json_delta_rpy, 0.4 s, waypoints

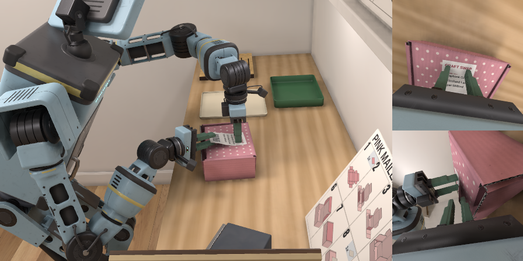R 488 -15 99, 74 65 -17, -13 -11 -98, 15. L 571 22 87, 0 0 -100, 8 -100 0, 36. Base. Camera 576 -1161 764, -10 87 -48, 99 7 -8

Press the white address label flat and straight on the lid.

{"right": {"position": {"x": -15.3, "y": -71.2, "z": 30.0}, "rotation": {"roll": -0.4, "pitch": 0.3, "yaw": 0.3}, "grip": 0.31}, "left": {"position": {"x": 1.9, "y": 2.1, "z": 4.0}, "rotation": {"roll": 0.1, "pitch": -0.5, "yaw": 0.1}, "grip": 0.33}, "base": {"forward": -0.1, "left": -0.1, "turn_left": 0.0}}
